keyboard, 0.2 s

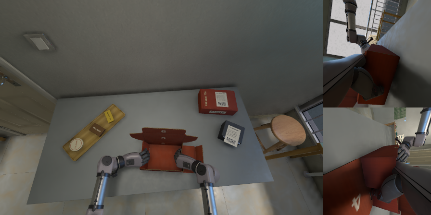R 111 884 131, -7 73 68, -99 2 -12, 0, tips 16 40 123, 21 53 126, 5 50 125, -11 48 120, -28 47 109. L -104 869 129, 40 71 58, -91 29 28, 27, tips 15 -27 124, 23 -72 126, 5 -66 126, -12 -63 122, -32 -64 109. Base. Head 0 63. Camera 905, 0 89 45, 100 0 0

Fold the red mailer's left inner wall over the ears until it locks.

L> d1 f6 q1 x27 thumb 2 -18 -8 index -1 10 -3 middle 0 5 -2
